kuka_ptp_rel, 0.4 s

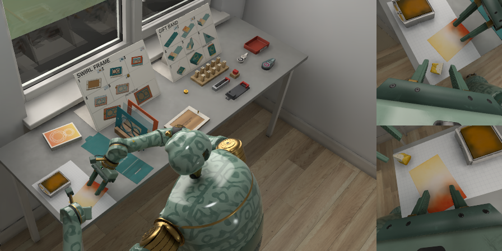R joints 83 17 -69 92 -132 75 -29, 589 70 16, 17 60 -79, 96 -27 0, 50. L joints 53 57 -30 126 -135 90 -26, 538 211 54, 38 -45 -81, -76 -65 0, 52. Torso joints 131. Base. Camera -223 847 1542, 33 -62 -71, -84 -54 9

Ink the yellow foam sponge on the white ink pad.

L: PTP_REL {A1 -3.09, A2 -0.91, A3 -1.64, A4 -0.98, A5 -3.06, A6 -2.86, A7 1.38}
